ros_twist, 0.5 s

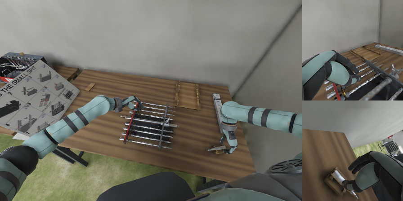R 218 -450 56, 1 9 -100, -100 9 0, 28, tips 13 19 104, 18 60 106, 3 60 106. L 477 -70 169, -29 -60 -75, -80 58 -16, 3, tips 13 -31 105, 18 -47 105, 3 -47 105. Base. Camera 87 -22 680, 64 -17 -75, -25 -97 1

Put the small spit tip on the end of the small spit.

right_twist: {linear: {x: 0.001, y: 0.002, z: -0.002}, angular: {x: 0.00, y: 0.00, z: 0.00}}
right_gripper: {position: 0.028}
right_thumb: {thumb_x: 0.000, thumb_y: 0.000, thumb_z: 0.000}
right_index: {index_x: 0.000, index_y: 0.000, index_z: 0.000}
right_middle: {middle_x: 0.000, middle_y: 0.000, middle_z: 0.000}
left_twist: {linear: {x: 0.000, y: 0.002, z: 0.000}, angular: {x: 0.00, y: 0.00, z: 0.00}}
left_gripper: {position: 0.003}
left_thumb: {thumb_x: 0.000, thumb_y: 0.000, thumb_z: 0.000}
left_index: {index_x: 0.000, index_y: 0.000, index_z: 0.000}
left_middle: {middle_x: 0.000, middle_y: 0.000, middle_z: 0.000}
cmd_vel: {linear: {x: 0.000, y: 0.000}, angular: {z: 0.000}}
